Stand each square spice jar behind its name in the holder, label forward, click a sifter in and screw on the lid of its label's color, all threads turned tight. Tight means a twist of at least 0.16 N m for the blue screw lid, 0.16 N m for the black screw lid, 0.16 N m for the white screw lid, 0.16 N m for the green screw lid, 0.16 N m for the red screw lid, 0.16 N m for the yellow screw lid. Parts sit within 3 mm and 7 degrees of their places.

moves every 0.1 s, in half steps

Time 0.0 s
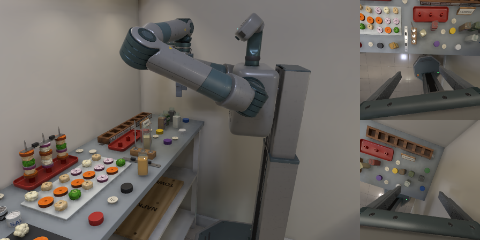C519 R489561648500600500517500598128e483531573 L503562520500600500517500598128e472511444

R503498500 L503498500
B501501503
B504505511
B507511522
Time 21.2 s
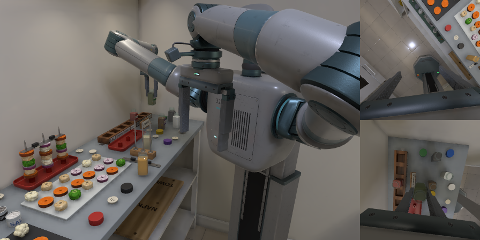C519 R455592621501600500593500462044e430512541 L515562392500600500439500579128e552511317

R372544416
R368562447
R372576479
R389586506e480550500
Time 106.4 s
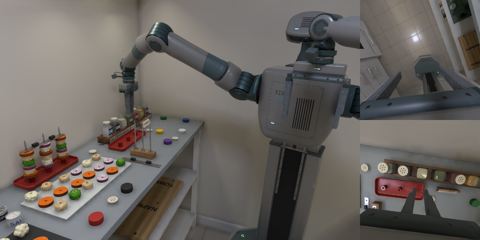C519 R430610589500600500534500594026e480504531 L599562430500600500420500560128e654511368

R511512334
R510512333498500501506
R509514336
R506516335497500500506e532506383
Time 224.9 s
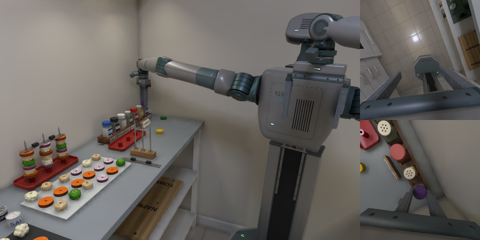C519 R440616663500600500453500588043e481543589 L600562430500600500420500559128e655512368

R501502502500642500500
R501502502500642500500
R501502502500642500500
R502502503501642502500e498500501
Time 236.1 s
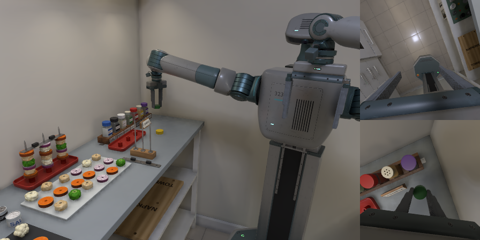C519 R462616652500600500574500567043e475532570 L599562430500600500420500559128e655512369

R444462445500398500500
R446468445498396501500e498464461
R448472447498398501500e501464464
R449476448498398501500e503464468
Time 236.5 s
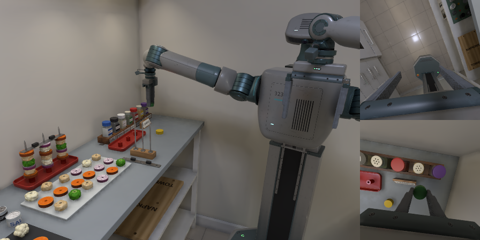C519 R452611643500600500526500596043e474527563 L599562430500600500420500560128e655512369

R450478450500398500500e502470469
R450480450500396500500e503470470
R450480450500396500500e504472472
R449482448500396500500e504474475
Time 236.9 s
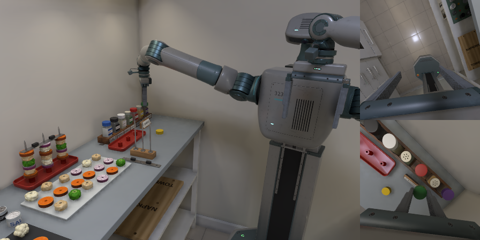C519 R444608635500600500470500595043e475521558 L599562430500600500420500559128e655512369

R448484447500398500500e505476476
R445486446501398502500
R444486445501398502500
R441488442498400501500
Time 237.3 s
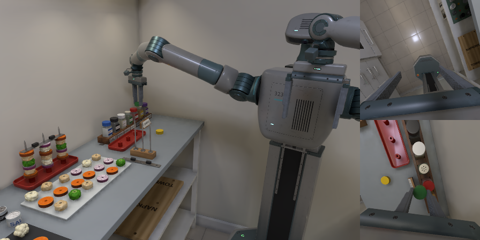C519 R435606626500600500424500565043e475518554 L599562430500600500420500559128e655512369

R440490440498404501500
R442498443498416501500e500494487
R450508450498430501500e498500491
R462520463501450502500e495506496
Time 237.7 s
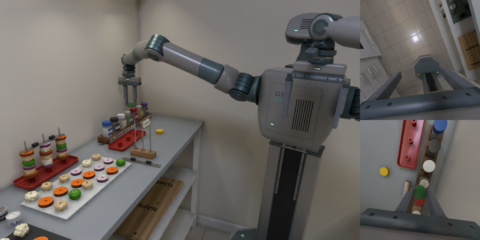C519 R426606617500600500402500521043e475516552 L599562430500600500420500560128e655512369

R478526477501470502500e493512498
R489522488500484500500
hold
hold
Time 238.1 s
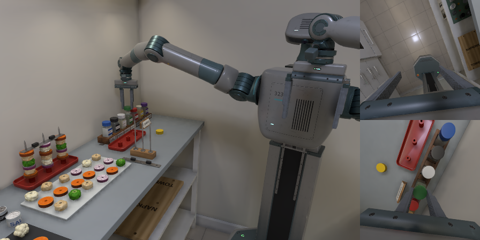C519 R422610614500600500400500507043e475518552 L599562430500600500420500560128e655512369

hold
hold
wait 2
R503514500
R503530500
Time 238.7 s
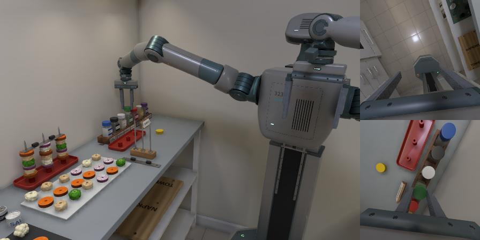C519 R422610614500600500400500507043e475518552 L599562430500600500420500559128e655512369

R503536500
R503532500501508502500
R503520500501542502500
R503508500501584502500
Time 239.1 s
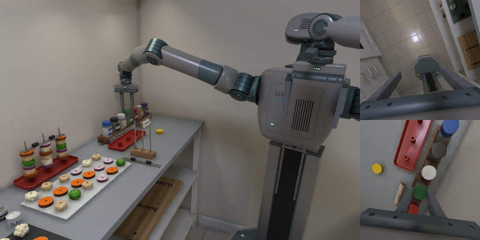C519 R422616614500600500401500513043e474521552 L599562430500600500420500559128e655512369

R503502500500616500500e487532482
R503502500500634500500
R503502500500638500500
R503502500500640500500e487536482
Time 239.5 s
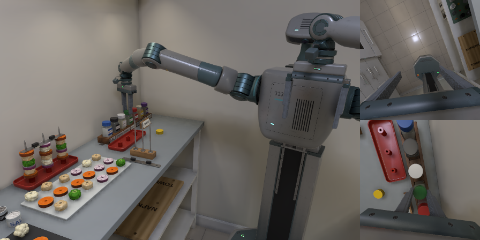C519 R422616614500600500430500571043e472526549 L600562430500600500420500560128e655512369

R503502500500642500500
R503502500500642500500e490530487
R503502500500642500500
R503502500500642500500
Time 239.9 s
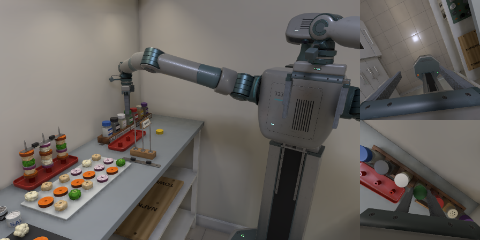C519 R422616614500600500499500600043e470530546 L600562430500600500420500559128e655512369

R503502500500642500500e490532490
R503502500500642500500
R503502500500642500500
R503502500500642500500e494526492
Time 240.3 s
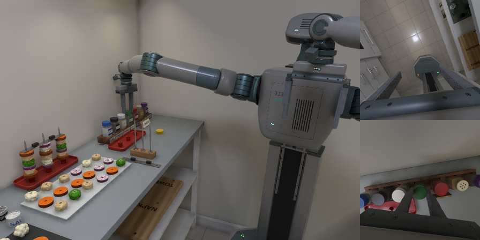C519 R422616614500600500569500572043e469535544 L599562430500600500420500560128e655512369

R503502500500640500500
R504502499500640500500
R504502499500642500500e495524494
R504502499500640500500
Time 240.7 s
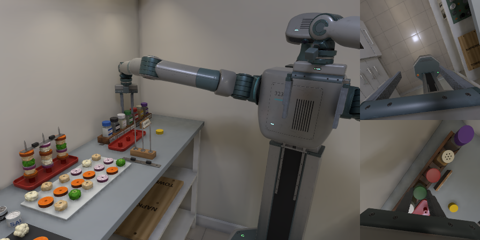C519 R422616614500600500600500504043e468538543 L599562430500600500420500559128e655512369

R504502499500626500500
R504502499500604500510
R504502499500570500508
hold
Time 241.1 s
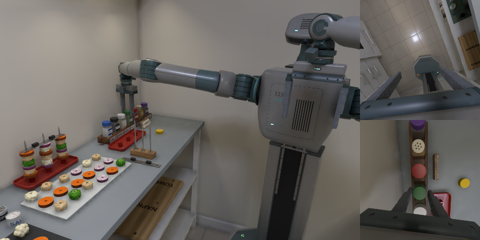C519 R422617614500600500585500447051e468541542 L599562430500600500420500559128e655512369

hold
R503496500500498500500
R503496500500456500500e500488507
R503496500500412500500
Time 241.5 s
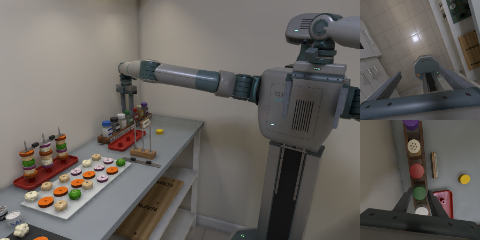C519 R422617613500600500584500446051e468541542 L599562430500600500420500560128e655512369

R503498500498376501500
R504498502500360500500
R503498500500354500500e503480510
R503496500500352500500
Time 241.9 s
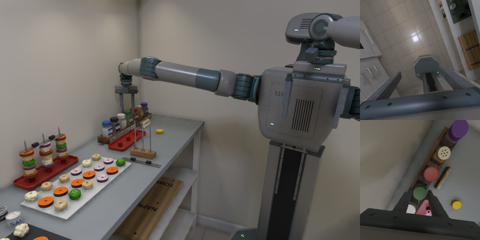C519 R422617614500600500599500513051e468538543 L599562430500600500420500559128e655512369

R503496500500350500500
R503496500500350500500e506478508
R503498500500352500500
R503498500500352500500e507474512
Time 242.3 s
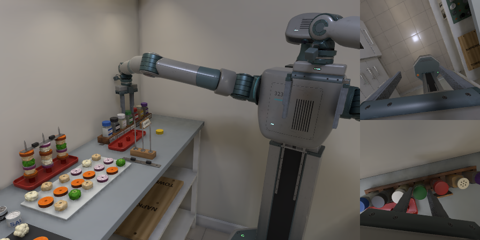C519 R422617614500600500558500581051e469534545 L599562430500600500420500559128e655512369

R503498500500352500500
R503496500500350500500
R503496500500350500500e510472513
R503496500501354502500
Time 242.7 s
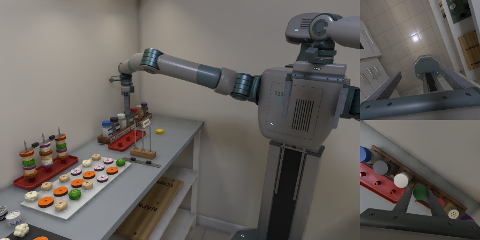C519 R422617614500600500480500598051e470530547 L599562430500600500420500560128e655512369

R502496499501368502500
R503496500500388500500
R503496500500426500500e506486511
R503498500500460500500
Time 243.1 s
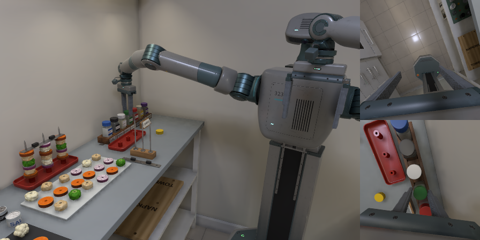C519 R422617614500600500425500566051e471526549 L599562430500600500420500560128e655512369

R503498500
R503498500500494500488
hold
R503498500500500500492
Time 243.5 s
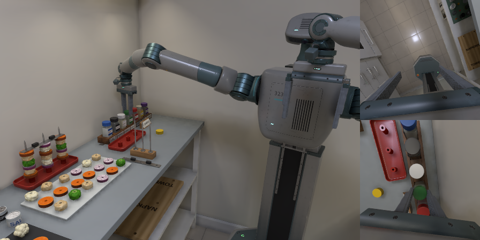C519 R422617614500600500421500561044e472525549 L599562430500600500420500559128e655512369

hold
R503496500500508500500
R503498500500544500500
R503498500500586500500
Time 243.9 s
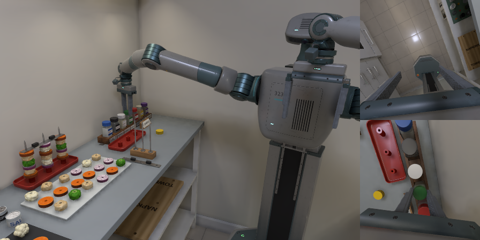C519 R422617614500600500428500570044e472526549 L599562430500600500420500559128e655512369

R504498499500618500500e492524486
R504498499500634500500
R504498499500638500500
R506498501500640500500
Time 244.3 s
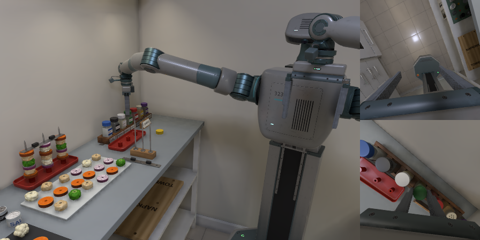C519 R422617614500600500491500600044e470530546 L599562430500600500420500560128e655512369

R506498501500642500500e490532487
R506498501500642500500
R504498502499642498500e496528491
R506498501499642498500
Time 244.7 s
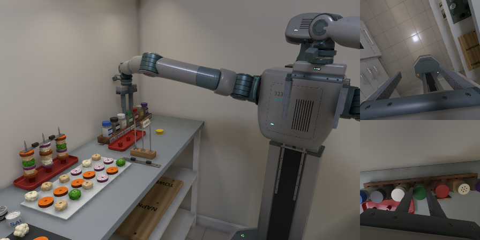C519 R422617614499600500564501577044e469534544 L599562430500600500420500559128e655512369

R506498501499642498500e495526494
R504498499499640498500
R504498499499632498500
R504498499499618498500e498518497
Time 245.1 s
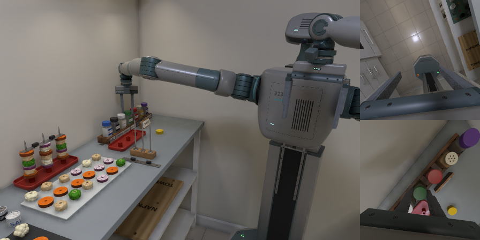C519 R422617614499600500598501521044e468538543 L599562430500600500420500559128e655512369

R506498501499600498500
R506498501499582498500
R506498501499556498500
hold
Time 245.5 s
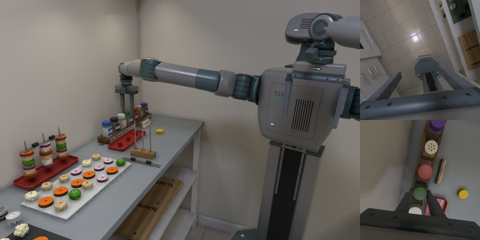C519 R422617614499600500596501471044e468540543 L599562430500600500420500559128e655512369

hold
hold
hold
hold
R504498499499502498510
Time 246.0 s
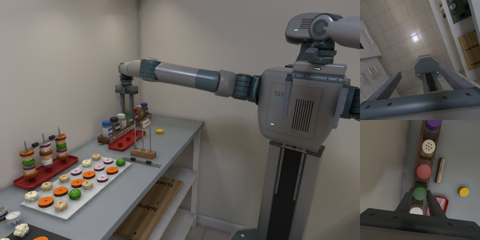C519 R422618614499600500595501468044e468540543 L599562430500600500420500559128e655512369

R504498499499502498509
hold
hold
R504484499
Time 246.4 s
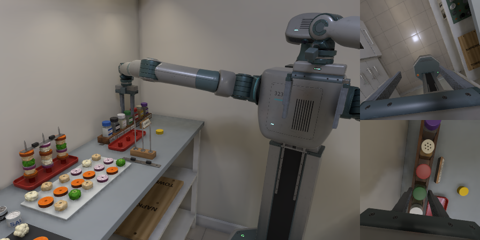C519 R422618614500600500595500467053e468540543 L599562430500600500420500560128e655512369

R506462498500496500500
R515440486501486502500
R531428472501472502500e506454455
R552440456500454500500e510448433
